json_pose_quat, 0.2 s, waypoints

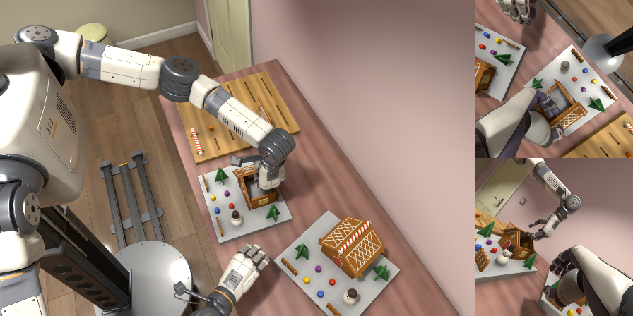R 490 -228 111, 46 49 -74, 52 53 67, 30, tips 15 24 124, 21 69 126, 4 69 125, -12 70 122, -27 72 109. L 559 20 152, -13 76 -64, -3 64 77, 26, tips 15 -26 124, 23 -67 125, 6 -68 125, -10 -40 66, -21 -39 59. Base. Camera 463 -589 1070, 4 59 -81, 98 -16 -7
{"right": {"position": [0.490, -0.228, 0.111], "rotation": [0.131, 0.353, 0.864, 0.335], "gripper": 0.030, "thumb": [0.015, 0.024, 0.124], "index": [0.021, 0.069, 0.126], "middle": [0.004, 0.069, 0.125], "ring": [-0.012, 0.070, 0.122], "little": [-0.027, 0.072, 0.109]}, "left": {"position": [0.559, 0.020, 0.152], "rotation": [0.054, 0.040, -0.905, -0.421], "gripper": 0.026, "thumb": [0.015, -0.026, 0.124], "index": [0.023, -0.067, 0.125], "middle": [0.006, -0.068, 0.125], "ring": [-0.010, -0.040, 0.066], "little": [-0.021, -0.039, 0.059]}, "base": [0.000, 0.000, 0.000]}

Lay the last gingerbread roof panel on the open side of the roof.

{"right": {"position": [0.489, -0.227, 0.112]}, "left": {"position": [0.567, 0.044, 0.171], "rotation": [0.053, 0.038, -0.905, -0.421], "index": [0.023, -0.067, 0.126], "middle": [0.006, -0.067, 0.125], "ring": [-0.010, -0.040, 0.065]}}
